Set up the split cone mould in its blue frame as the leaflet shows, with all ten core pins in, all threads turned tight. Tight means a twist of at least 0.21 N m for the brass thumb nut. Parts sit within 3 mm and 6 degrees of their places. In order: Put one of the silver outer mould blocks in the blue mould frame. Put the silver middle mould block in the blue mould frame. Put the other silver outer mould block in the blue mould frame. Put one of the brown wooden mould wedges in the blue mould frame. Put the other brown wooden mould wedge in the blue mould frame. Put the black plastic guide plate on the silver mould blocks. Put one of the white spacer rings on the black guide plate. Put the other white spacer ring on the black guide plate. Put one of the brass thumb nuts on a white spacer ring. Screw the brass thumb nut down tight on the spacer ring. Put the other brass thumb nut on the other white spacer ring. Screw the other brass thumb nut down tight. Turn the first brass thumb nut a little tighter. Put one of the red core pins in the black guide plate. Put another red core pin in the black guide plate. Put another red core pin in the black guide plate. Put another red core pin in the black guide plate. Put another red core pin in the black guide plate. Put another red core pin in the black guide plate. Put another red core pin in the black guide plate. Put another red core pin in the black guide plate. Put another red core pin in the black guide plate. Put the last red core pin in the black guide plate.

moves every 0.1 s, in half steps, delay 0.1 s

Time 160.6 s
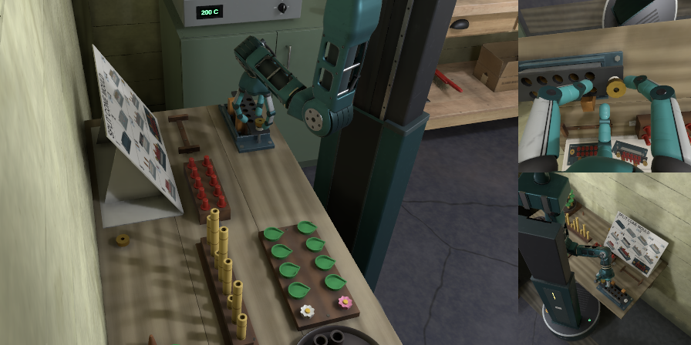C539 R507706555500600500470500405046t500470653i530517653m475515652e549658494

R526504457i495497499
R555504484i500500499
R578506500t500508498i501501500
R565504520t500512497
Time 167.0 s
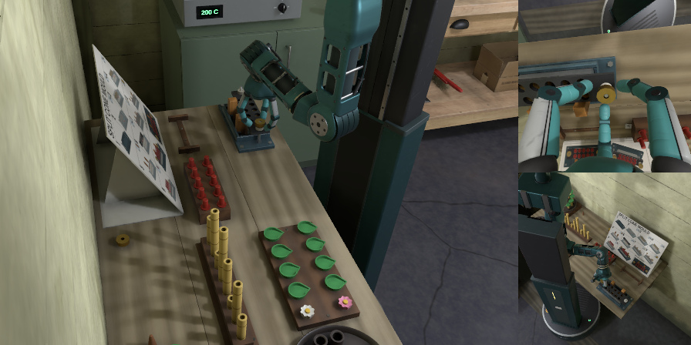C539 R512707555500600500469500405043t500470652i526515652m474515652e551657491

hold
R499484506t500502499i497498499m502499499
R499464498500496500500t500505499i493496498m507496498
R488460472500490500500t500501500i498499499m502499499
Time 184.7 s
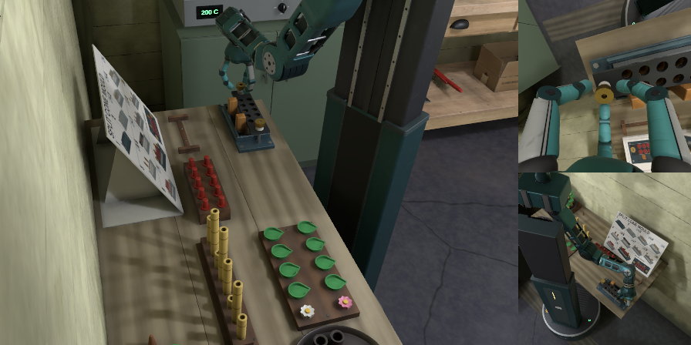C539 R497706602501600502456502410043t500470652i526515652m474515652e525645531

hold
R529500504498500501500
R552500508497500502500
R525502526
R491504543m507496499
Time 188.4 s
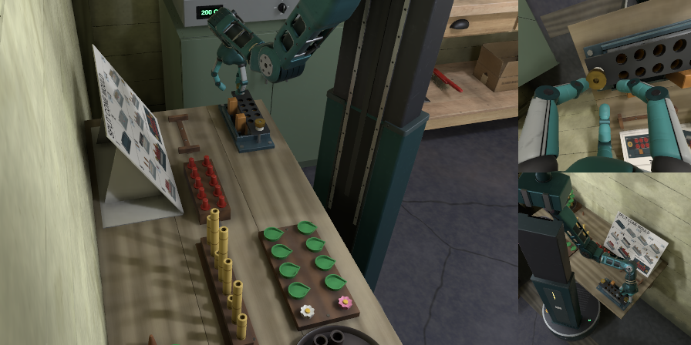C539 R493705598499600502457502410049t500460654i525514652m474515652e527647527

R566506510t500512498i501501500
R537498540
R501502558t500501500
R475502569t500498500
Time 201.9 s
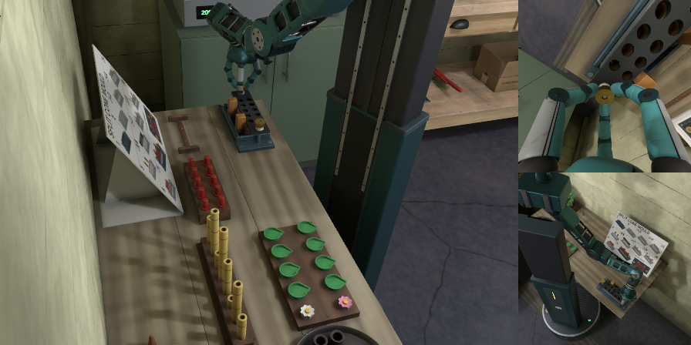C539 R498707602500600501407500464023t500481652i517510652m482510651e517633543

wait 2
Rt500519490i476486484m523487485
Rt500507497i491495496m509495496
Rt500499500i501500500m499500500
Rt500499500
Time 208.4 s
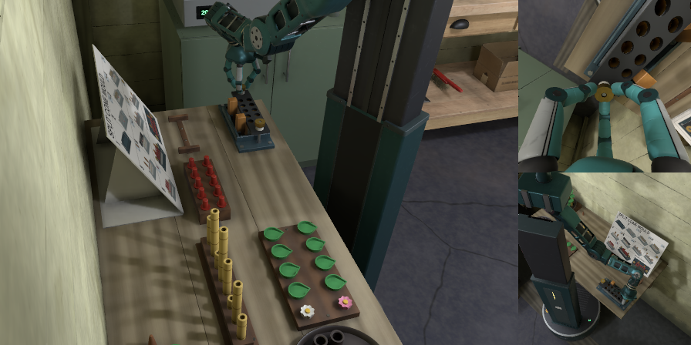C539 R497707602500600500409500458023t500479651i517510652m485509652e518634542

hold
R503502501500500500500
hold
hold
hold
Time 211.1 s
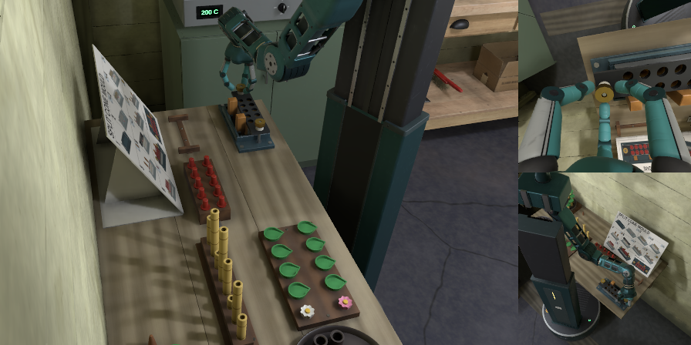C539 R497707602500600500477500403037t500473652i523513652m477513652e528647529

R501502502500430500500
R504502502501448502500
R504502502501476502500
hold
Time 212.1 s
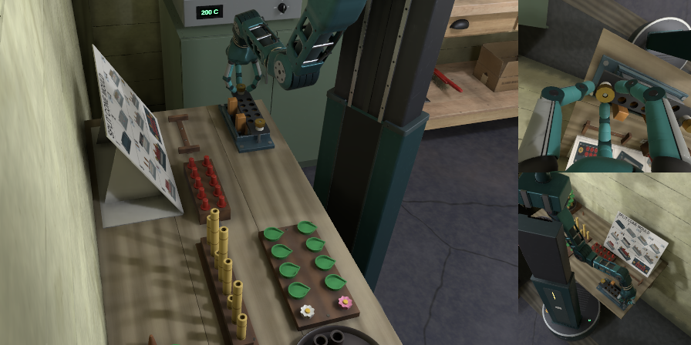C539 R497707602500600501521501402037t500473652i523513652m477513652e532648527

R503504501
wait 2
Rt500503500i498499500m502499500
Rt500505500i496498500m503498500
R502502503t500505500m503498501
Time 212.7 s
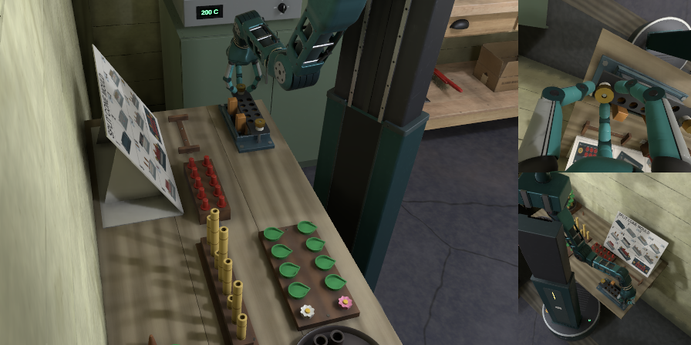C539 R497707602500600501521501402033t500476652i522513652m479512652e532649527

Rt500505500i496498500m503498500
R501502502497500499500t500499500i496498500m504498500
Rt500499500i496498500m504498500
R503504501500500500500t500507497i493496497m507496497
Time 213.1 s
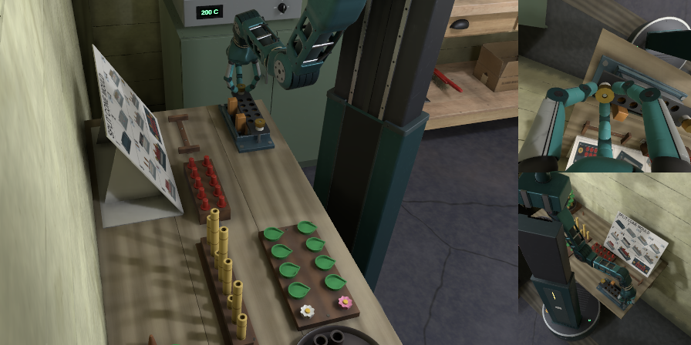C539 R497707602500600499521499402028t500477653i519511653m481511653e532648528

Rt500516494i483490491m516491491
Rt500518492i480488488m520489488
R501502502t500519491i478487486m522487486
Rt500521489i475486484m525486484
Rt500524487i472484481m527484481
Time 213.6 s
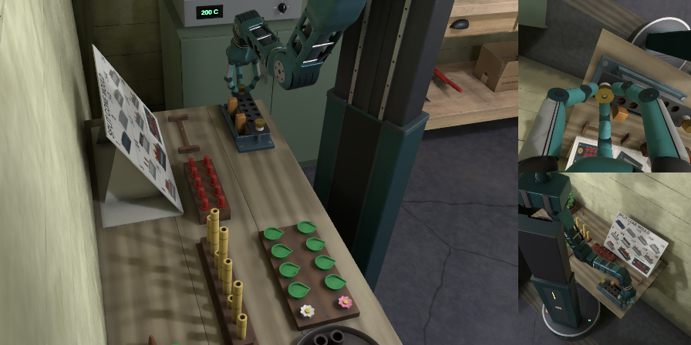C539 R497707602500600500521500402023t500480652i517510652m483510652e532648527

Rt500526485i470483478m530483478
hold
R501500502500506500500m530483479
R503500501500528500500m530483479
R503500501500550500500
R503502501500560500500
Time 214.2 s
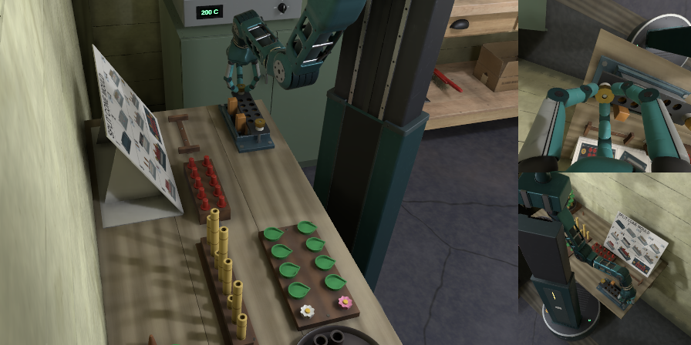C539 R498707602500600500507500400023t500480652i517510652m483510652e531648528

R501500502500556500500
R501500502500534500500
hold
hold
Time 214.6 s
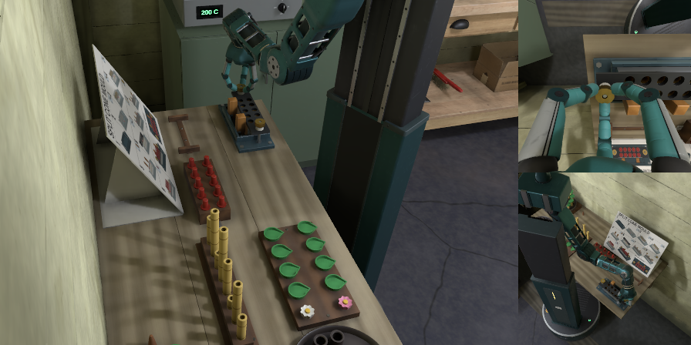C539 R498707602500600500477500403022t500481651i517510651m483510651e528646530

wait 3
Rt500525486i470484479m530484478
R500500500i470484479m530484478
Ri470484479m530484479
Ri470484479m530484479
Ri470484479m530484479
Rt500518491i478488487m522488487
R501500502t500505498i493496497m507496497
R501500502500500500500t500499500i501500500m499500500
Rt500499500
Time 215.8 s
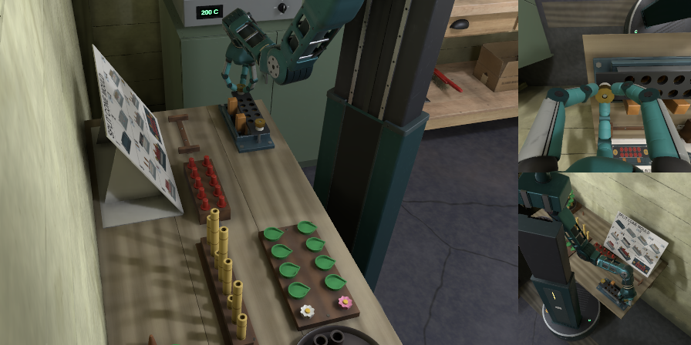C539 R497707602500600500477500403024t500480652i518510652m482510652e528646530

R501500502t500499500i501500500m499501500
R501494502t500498499i501501499m498501499
R501486502t500497499i503501499m497502499
R501480502
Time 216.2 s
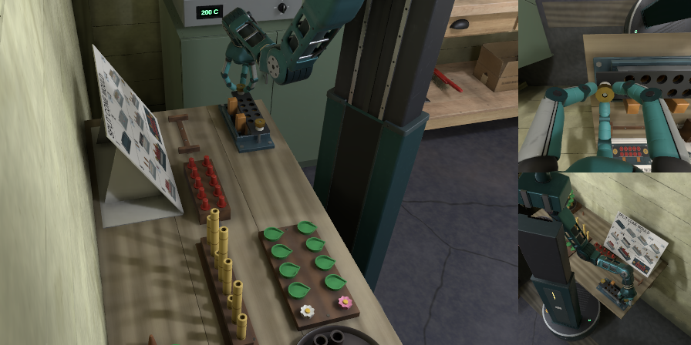C539 R497705602500600500477500403029t500477652i520512652m480511651e528646530

R503478501t500498500i502501500m498501500
R503482501t500498501i502501501m498501501
R503488501t500498501
hold
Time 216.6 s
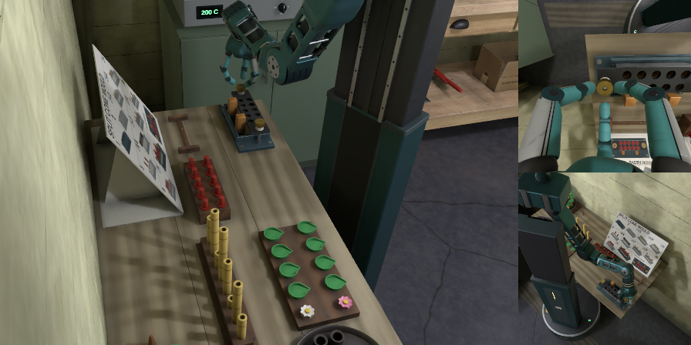C539 R497701602500600500477500403035t500474652i522513652m478513652e528646530

hold
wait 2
Rt500499500
R502504503
hold
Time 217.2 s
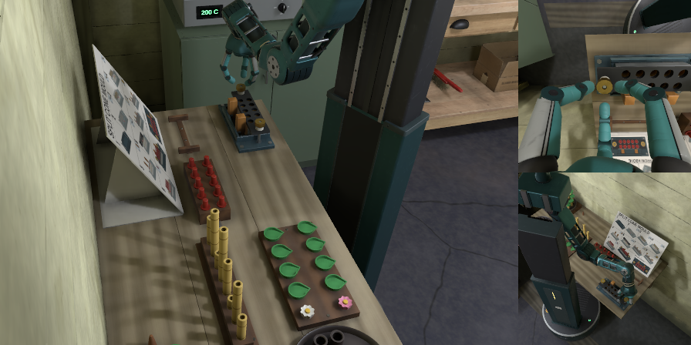C539 R497700602500600500477500403037t500473652i523513652m477513652e528646530

hold
R503500501
R504486492500496500500
R508474477500490500500
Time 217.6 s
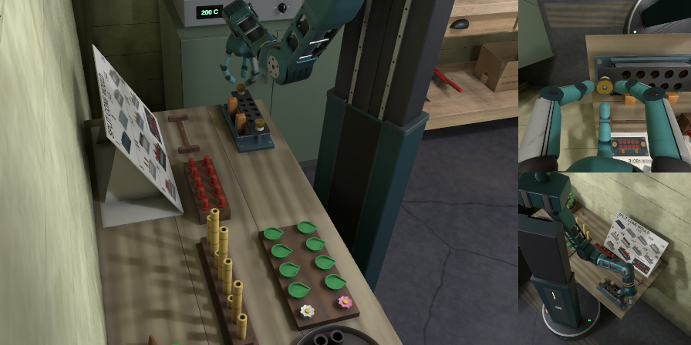C539 R498699602501600500478500402037t500473652i523513652m477513652e528647529

R517482451498482501500
R526494426498474501500
R532502410500470500500
R532504402500468500500
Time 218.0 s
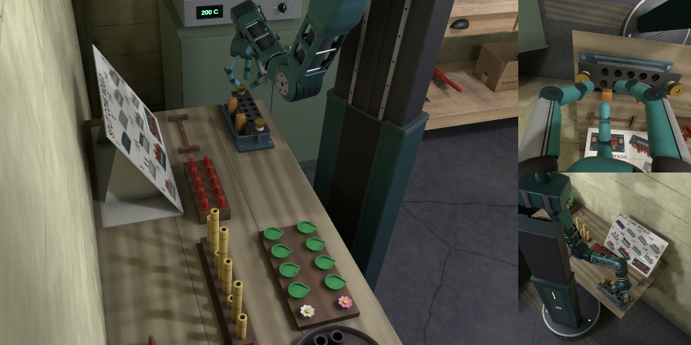C539 R502696587500600501496501400037t500472652i523513652m477513652e536654515

R533504400498466501500
R534504401497466499500
R534504408497470499500
R529508419498474501500
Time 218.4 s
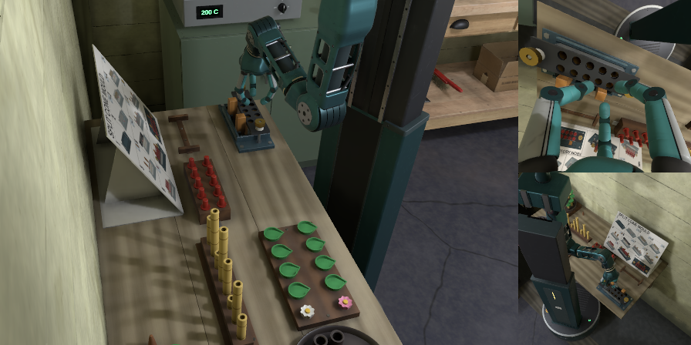C539 R509696564500600500521500402037t500472652i523513652m477513652e548657495

R521520442498480501500
R513532466498488501500
R506536488
R504534499499498498500
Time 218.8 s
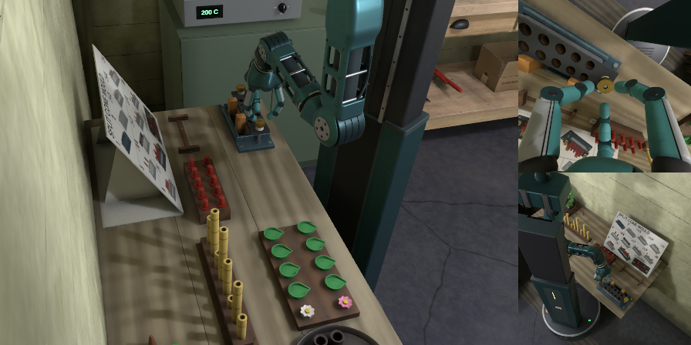C539 R512702555500600500531500405037t500472652i523513652m477513652e554657485

R502528503
R502522503500500500500
R502514503
R501508502
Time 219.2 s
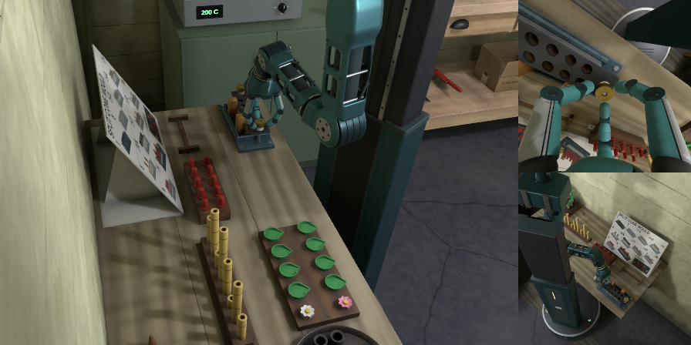C539 R512706555500600500531500405037t500472652i523513652m477513652e554657485

hold
R504504502
hold
hold
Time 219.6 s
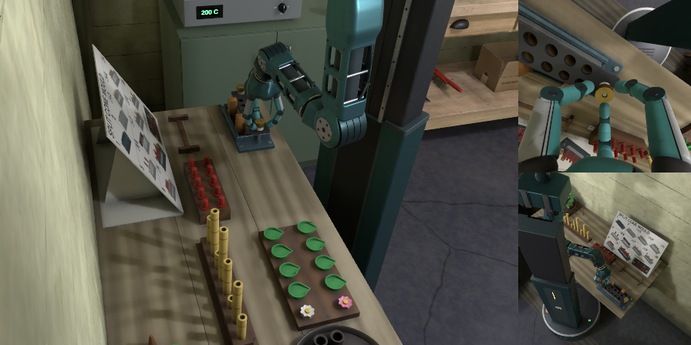C539 R512707555500600500531500405037t500472652i523513652m477513652e554657485

Rt500502500i498499500m501499500
R502502503t500504500i496498500m503498500
Rt500504500
Rt500504500i496498500m503498500
Rt500504500i496498500m503498500
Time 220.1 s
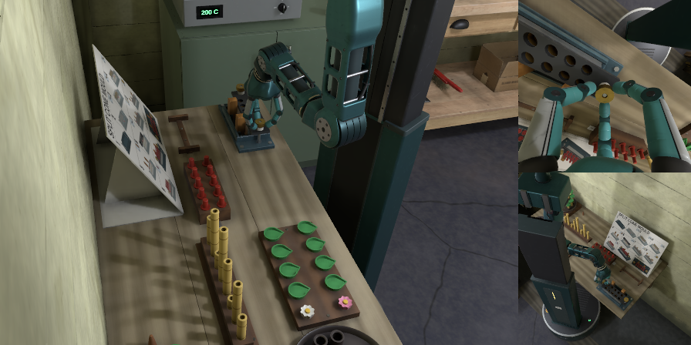C539 R512707555500600500531500405029t500477652i520511653m480511652e554657485

Rt500504500i501500500m503498500
Rt500499500m503498500
R502502503500504500500t500509496i487492494m511494495
R504502502500526500500t500517492i476486487m520489488
R504502502500548500500i478487488m519489489
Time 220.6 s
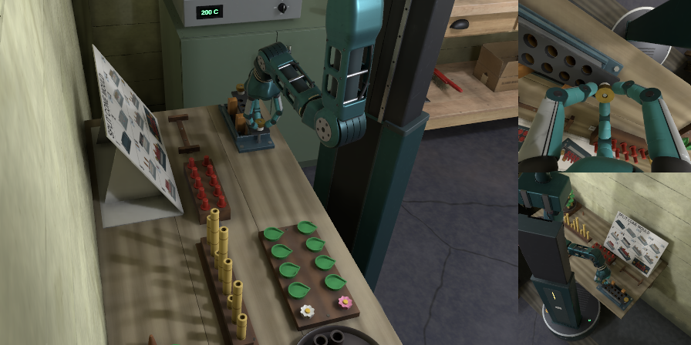C539 R512707555500600500523500403024t500479652i518510652m483510652e554657485

R502502503500556500500t500518491i478487487m521488487
R502500503500554500500t500519491i477487486m523487486
R502500503500536500500t500521489i474485483m526485483
Rt500523487i471483480m528484480
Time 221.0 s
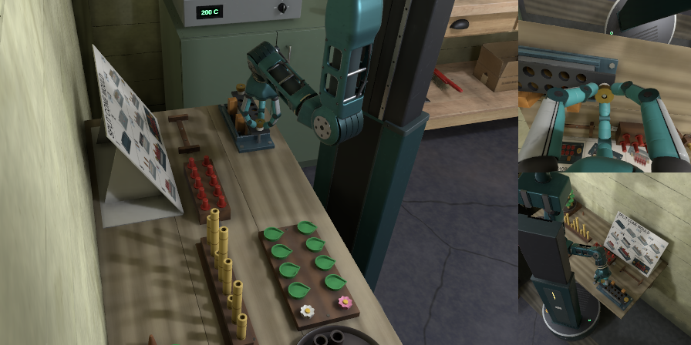C539 R512707556500600500487500401023t500480652i517510652m483510652e553657489

Rt500524486i470483478m530483478
Ri470483479
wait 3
R502498503
hold
hold
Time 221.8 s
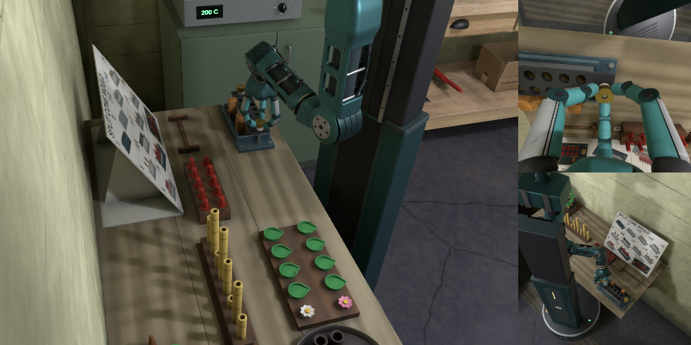C539 R512707556500600500487500401023t500481651i517510652m483510651e553657489

R502498503500522500500
R502498503500544500500
R502498503500550500500
R502498503500550500500
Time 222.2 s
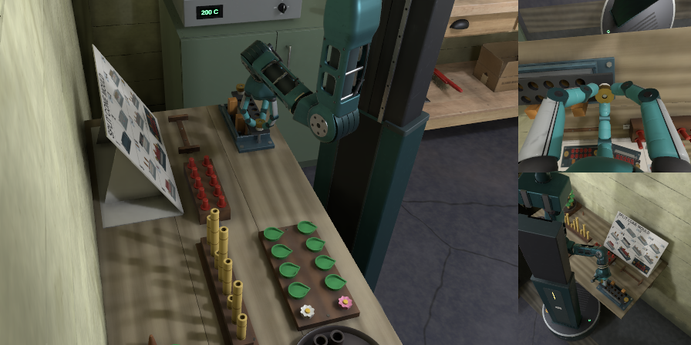C539 R512707556500600500463500407023t500481651i517510652m483510651e550658492

R502498503500550500500
R502498503500550500500
R501498502500552500500
R502498503500552500500
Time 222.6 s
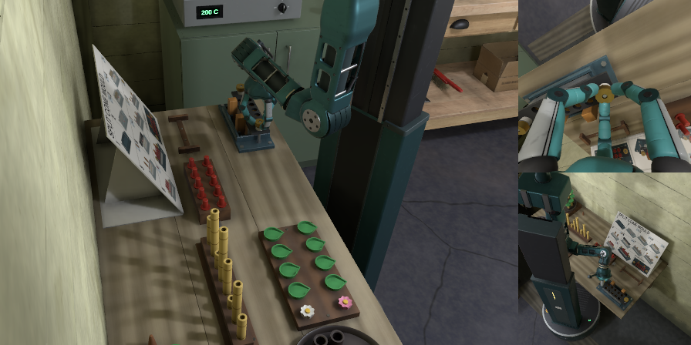C539 R512707556500600500431500428023t500481651i517510652m483510651e546657496

R502498503500550500500
R502498503500546500500
R502498503500530500500
hold
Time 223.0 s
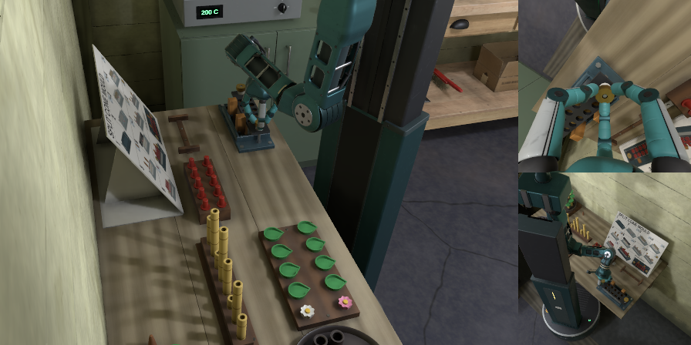C539 R512707556500600500412500452022t500481651i517510652m483510651e543657500

hold
R504502502500500500500
hold
hold
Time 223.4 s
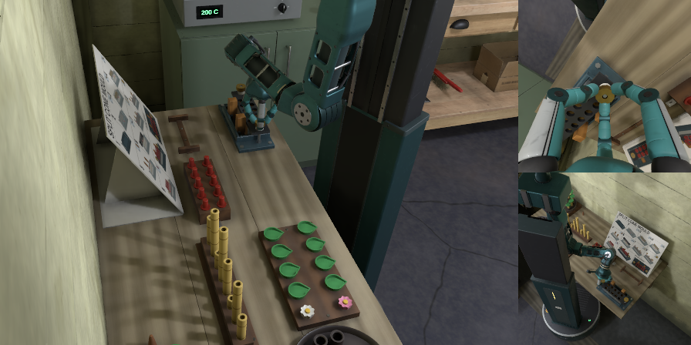C539 R513707556500600501413500452022t500481651i517510652m483510651e543657500

hold
R502502503500500500500
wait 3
Rt500522488i471484480m529484479
Rt500511495i485492492m515491492
Rt500499500i499500500m500500501
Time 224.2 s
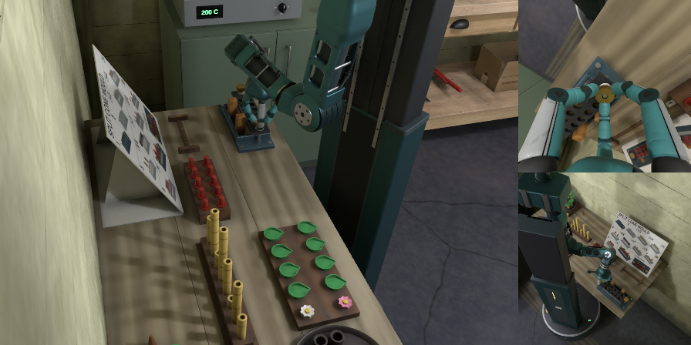C539 R513707556500600501413501451023t500481651i517510652m483510651e543657500

Ri501500500m499500500
Rt500499500i501500500m499501500
Rt500498499i501500499m499501499
Rt500497499i501501499m498501499
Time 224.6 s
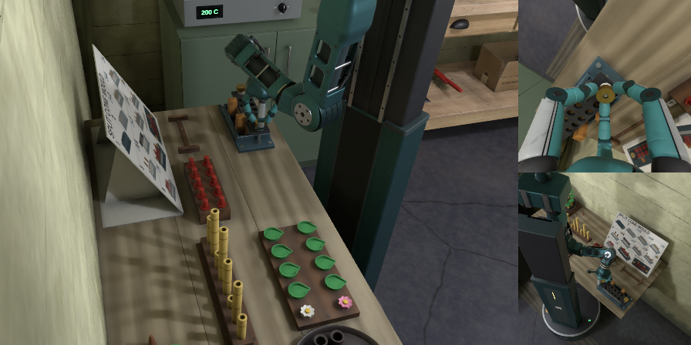C539 R513707556500600501413501452028t500479651i520512652m480511652e543657500

Rt500498500
hold
R503500501498484501500
R500498500498456501500
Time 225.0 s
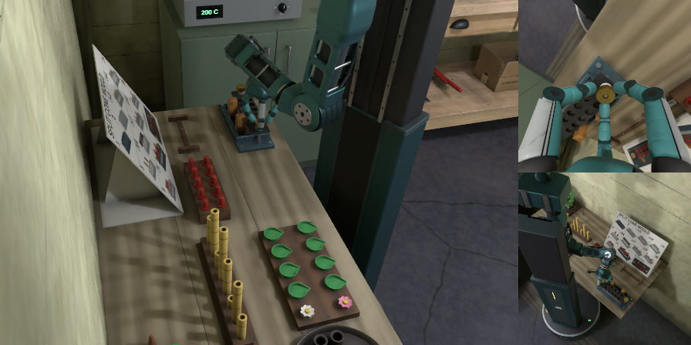C539 R513707556500600500415500447031t500477651i521512652m479512651e543657499

R500500500498436501500t500499500i501501500
R503502501500428500500t500498501i502501501m499501501
R504502502500428500500t500498501m498501501
R501502502500430500500t500498501
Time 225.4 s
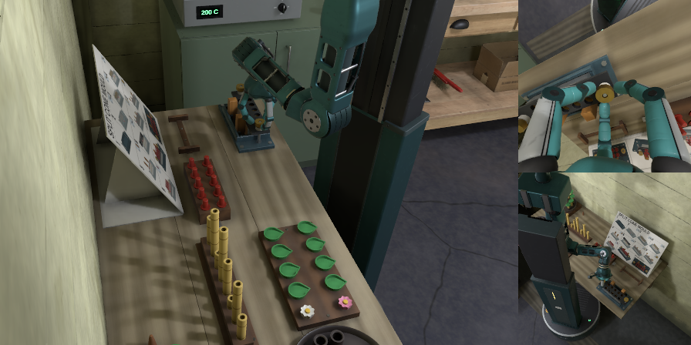C539 R512706556500600499452499412034t500475652i522513652m478513652e549658493

R501502502501430502500
R504502502501430502500
R504502502500428500500t500499500
R503502501500430500500
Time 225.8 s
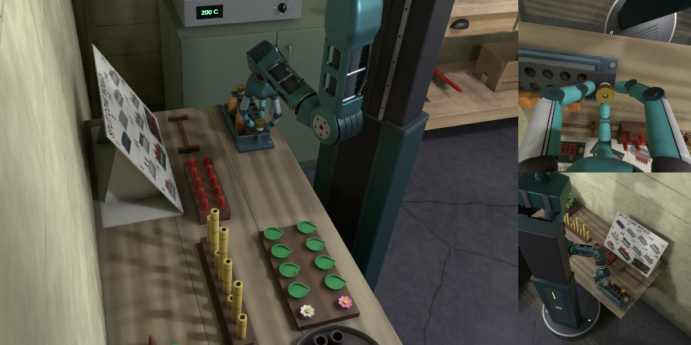C539 R512706556500600499505499400036t500474652i523513652m477513652e553657487

R504502502501448502500
R504502502500476500500
hold
hold
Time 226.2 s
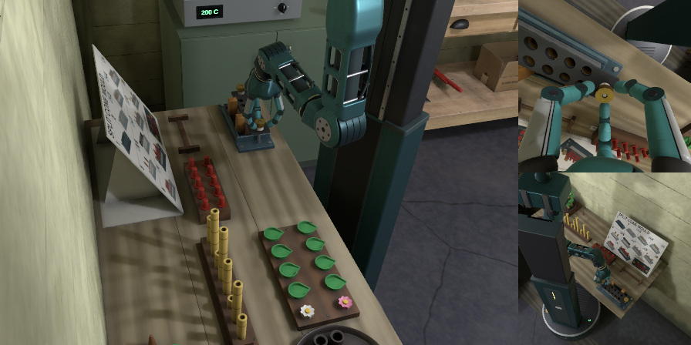C539 R512706556500600500528500404036t500473652i523513652m477513652e554657485

hold
hold
hold
R503504501
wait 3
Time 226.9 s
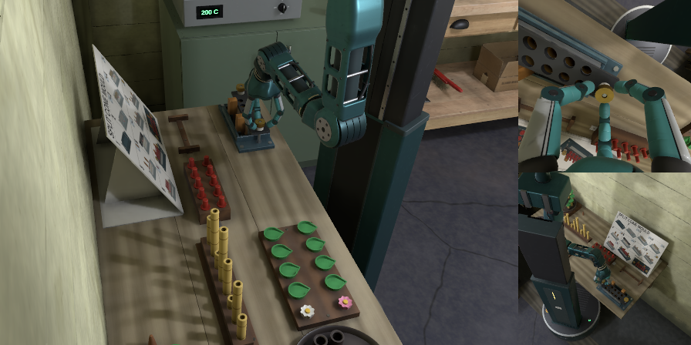C539 R512707555500600500528500404036t500473652i523513652m477513652e554657485

Rt500504500i496498500m504498500
hold
Rt500504500i496497500
Rt500504500i496497500m504498500
Rt500502500i499500500m504498500
Rt500505498i493496496m507496497
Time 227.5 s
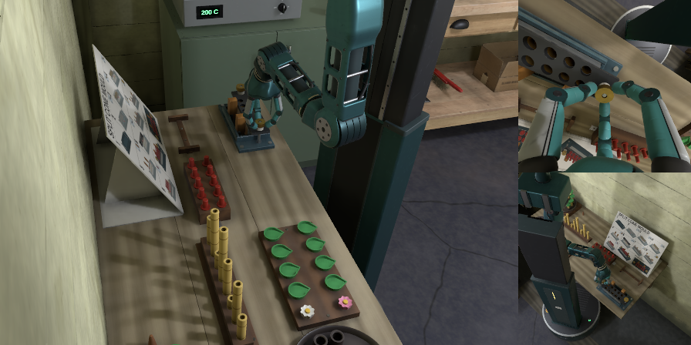C539 R512707555500600500528500404027t500478653i519511653m481511653e554657485

Rt500515493i480489488m518489489
R504504502t500519490i476486485m523487485
Rt500518491i477487486m522488486
Rm521488487
Ri478487487
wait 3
R502502503500514500500
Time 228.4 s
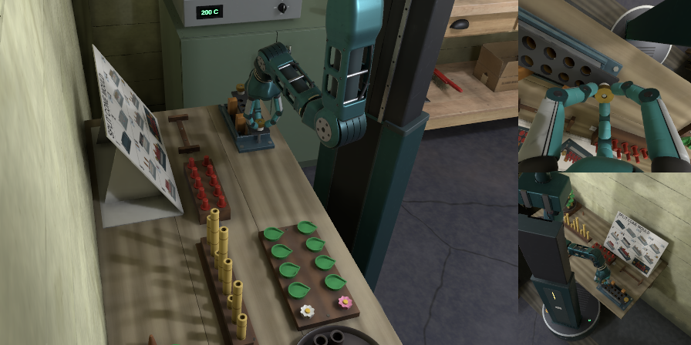C539 R512707555500600500528500404024t500479652i517510652m483510652e554657485

R502502503500534500500
R502502503500544500500
R502502503500548500500
R502502503500550500500t500519490i476486484m524486484
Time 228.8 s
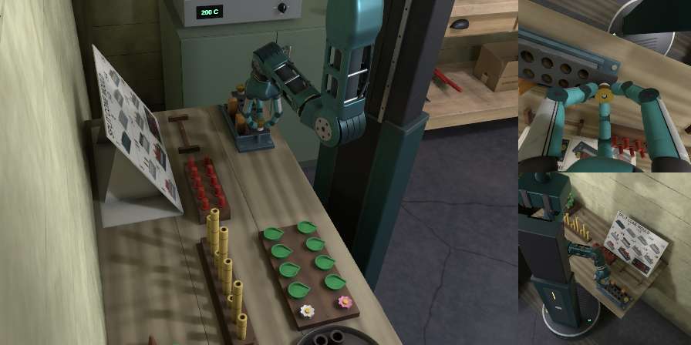C539 R512707555500600500503500400023t500480651i517510651m483510651e553657487

R502502503500550500500t500521489i473484482m527484482
R502500503500542500500t500524487i471483479m530483479
R502500503500530500500
R502502503500522500500
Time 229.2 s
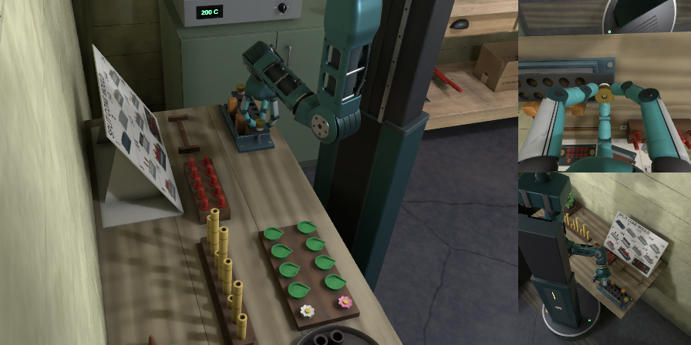C539 R512707555500600500471500404023t500480651i517510651m483510651e551657490

R502500503500518500500t500523487
R501500502500518500500
R502502503498520501500
R502500503498520501500
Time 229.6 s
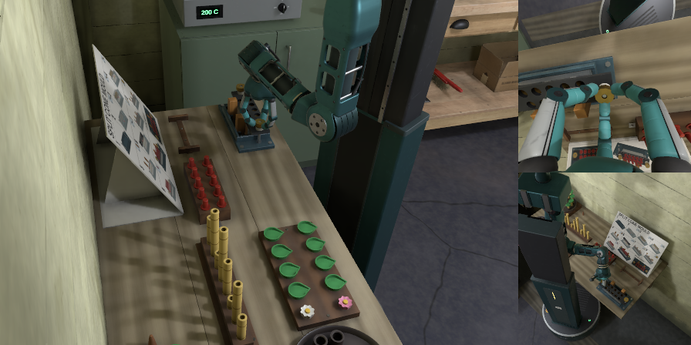C539 R512707555500600500459500409023t500480651i517510651m483510651e550658492

R501500502500520500500
R501502502500520500500
R502500503500518500500
R501502502500498500500
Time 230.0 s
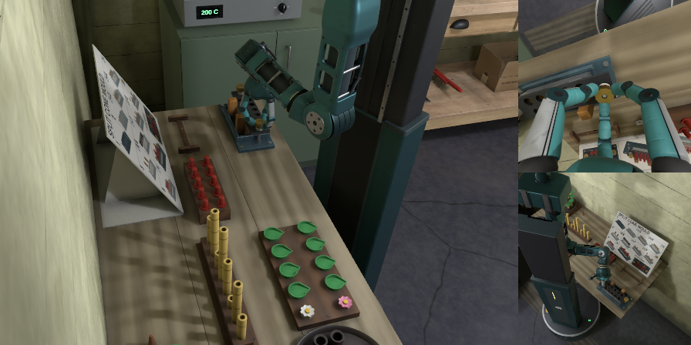C539 R512707556500600500448500415023t500480651i517510651m483510651e549658493

hold
hold
hold
hold
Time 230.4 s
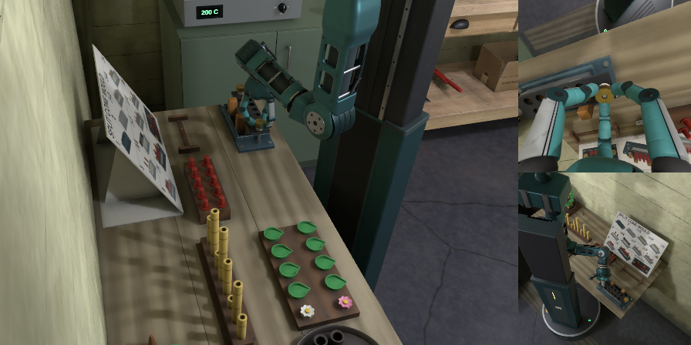C539 R512707556500600500451500413023t500480651i517510651m483510651e549658493

R501502502500528500500
R501500502500552500500
R501500502500562500500
R501500502500560500500
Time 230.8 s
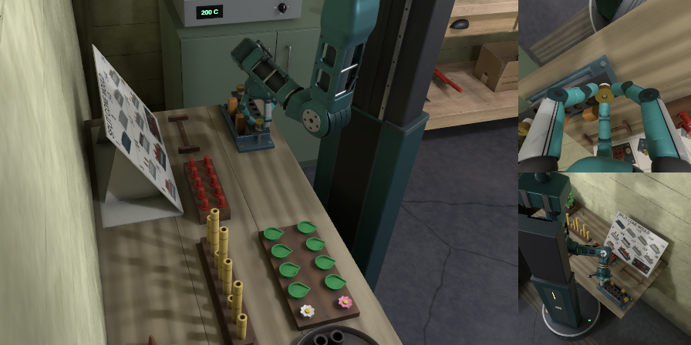C539 R512707555500600501428500431023t500480651i517510651m483510651e546657496

R502500503500538500500
hold
hold
Rt500518491i477487486m523487485
